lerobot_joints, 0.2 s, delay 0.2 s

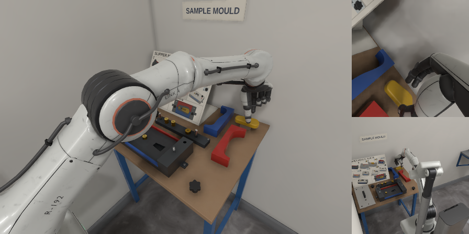R joints 12 48 53 -1 50 -50, 878 -133 80, 3 -17 -98, 97 26 -1, 58, tips 21 27 177, 34 106 178, 9 106 178, -14 57 93, -30 56 85. Torso joints 386. Base. Camera 226 -292 525, 60 54 -59, 64 -77 -6
{"j1.pos": 11.9, "j2.pos": 48.0, "j3.pos": 53.0, "j4.pos": -0.9, "j5.pos": 50.0, "j6.pos": -49.6, "grip.pos": 43, "thumb_x.pos": 21.5, "thumb_y.pos": 26.9, "thumb_z.pos": 176.5, "index_x.pos": 34.0, "index_y.pos": 106.4, "index_z.pos": 178.2, "middle_x.pos": 9.0, "middle_y.pos": 106.2, "middle_z.pos": 177.6, "ring_x.pos": -13.6, "ring_y.pos": 56.8, "ring_z.pos": 93.2, "little_x.pos": -30.3, "little_y.pos": 55.8, "little_z.pos": 84.8, "t1.pos": 386.1, "forward.pos": 0.0, "left.pos": 0.0, "turn_left.pos": 0.0}

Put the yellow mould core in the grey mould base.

{"j1.pos": 11.8, "j2.pos": 48.0, "j3.pos": 53.4, "j4.pos": -0.8, "j5.pos": 49.6, "j6.pos": -49.5, "grip.pos": 43, "thumb_x.pos": 21.4, "thumb_y.pos": 26.9, "thumb_z.pos": 176.5, "index_x.pos": 34.0, "index_y.pos": 106.9, "index_z.pos": 178.1, "middle_x.pos": 9.0, "middle_y.pos": 106.3, "middle_z.pos": 177.5, "ring_x.pos": -13.6, "ring_y.pos": 56.7, "ring_z.pos": 92.5, "little_x.pos": -29.7, "little_y.pos": 56.0, "little_z.pos": 84.3, "t1.pos": 386.0, "forward.pos": 0.0, "left.pos": 0.0, "turn_left.pos": 0.0}
